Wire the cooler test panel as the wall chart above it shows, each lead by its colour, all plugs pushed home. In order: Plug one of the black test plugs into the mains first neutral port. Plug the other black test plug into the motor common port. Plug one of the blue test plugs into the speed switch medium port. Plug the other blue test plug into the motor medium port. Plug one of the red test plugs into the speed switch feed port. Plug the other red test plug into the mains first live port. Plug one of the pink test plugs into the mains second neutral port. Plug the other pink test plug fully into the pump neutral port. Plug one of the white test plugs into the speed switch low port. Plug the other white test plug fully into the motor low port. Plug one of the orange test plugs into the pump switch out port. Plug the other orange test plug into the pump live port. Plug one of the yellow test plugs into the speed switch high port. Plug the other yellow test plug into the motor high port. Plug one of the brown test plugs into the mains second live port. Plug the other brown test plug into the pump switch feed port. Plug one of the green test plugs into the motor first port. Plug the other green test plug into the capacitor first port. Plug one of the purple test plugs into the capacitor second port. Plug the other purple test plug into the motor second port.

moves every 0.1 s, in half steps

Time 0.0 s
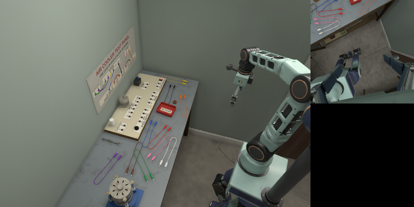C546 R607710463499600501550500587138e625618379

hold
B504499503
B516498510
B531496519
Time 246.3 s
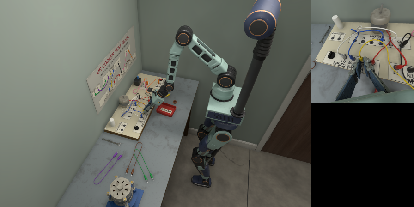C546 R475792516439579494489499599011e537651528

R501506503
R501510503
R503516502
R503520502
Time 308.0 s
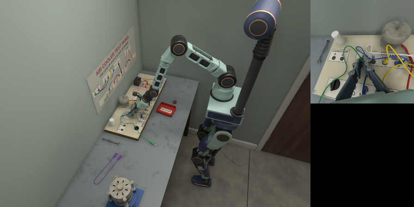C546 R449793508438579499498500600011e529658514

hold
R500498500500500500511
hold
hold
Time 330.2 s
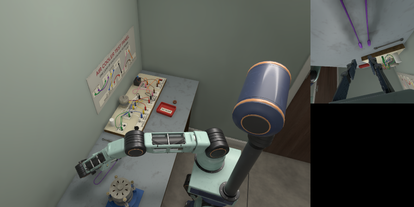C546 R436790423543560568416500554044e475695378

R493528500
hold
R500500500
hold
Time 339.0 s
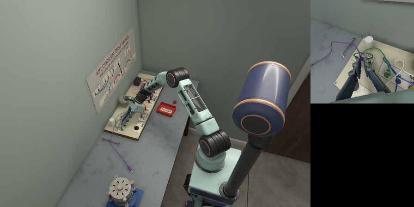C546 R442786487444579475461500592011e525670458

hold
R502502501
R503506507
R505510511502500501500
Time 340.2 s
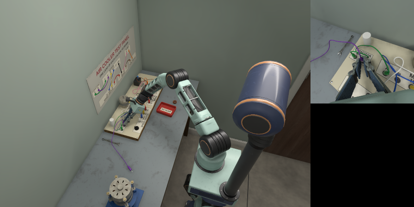C546 R443791489443579476460500592011e524673460

hold
R502510501
R502518501
R503522502
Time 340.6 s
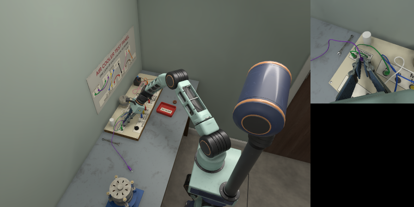C546 R443792489444579476460500592011e524674460

R503520502
R505524503501500498500
R505526503
R505524503
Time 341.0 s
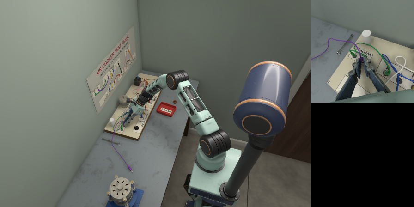C546 R443793489442578475460499592011e525676462

R505526503
R503526502
hold
R502524501
hold
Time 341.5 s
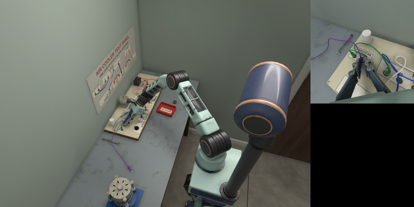C546 R443794489442578475460499592011e525677462

hold
R503522502
R502514501
R500504500
R500500500
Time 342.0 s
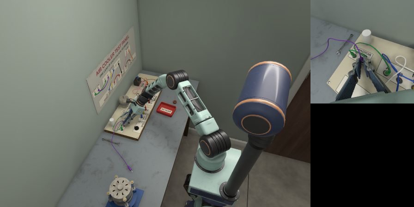C546 R443794489443579476460499592011e525676461

R500496500
R500496500
hold
hold
R500496500500500500511
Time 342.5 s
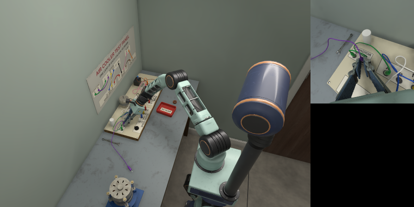C546 R443794489444579476460499592011e524675461

hold
hold
hold
R503488502
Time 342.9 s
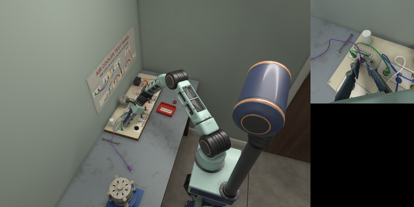C546 R443793489444579476460499592022e524675460

R509464504
R514442507
R517428507
R519422508
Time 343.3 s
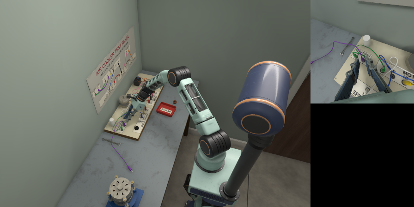C546 R445782490444579477460499592022e527667458

R522420510499500497500
R531422515502504489500
R541426522507510478500
R547430524510514471522
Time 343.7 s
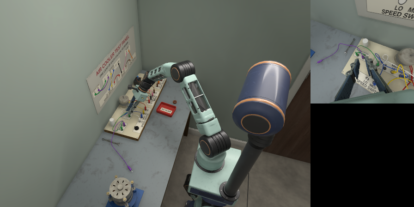C546 R452765493449584481464500593022e529654450

R550438526509516468500
R548444522509516468500
R543454514509518468500
R534466499508520467500
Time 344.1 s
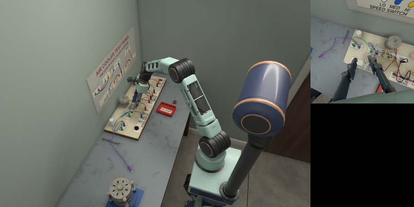C546 R462752498468594493476500597044e526644438

R528478483506520466500
R518492469506520466500
R510502456503522466500
R503512445502524468500
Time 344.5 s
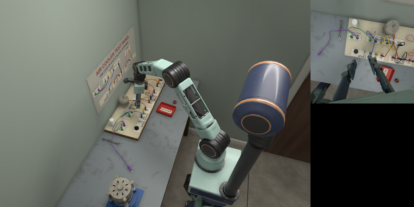C546 R467749491491600499492500600044e518641427

R500520435501526469500e448512451
R494526426500526471500e447518453
R489532418497526472500e448524459
R487536415496526473500
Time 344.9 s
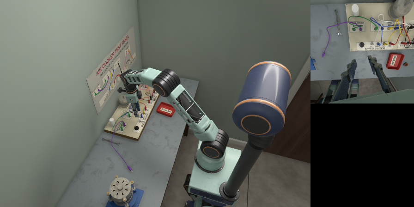C546 R466754476512599499512500599044e507645417

R484538412494526472500
R483540410493526474500
R484542408493526474500
R484540408491526475500
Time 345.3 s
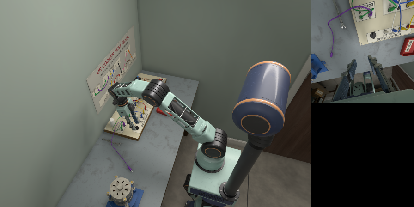C546 R462763456531595491531499595044e496653411

R483540407488526475500
R481542409488528475500
R481542409487528477500
R481540409486526478500
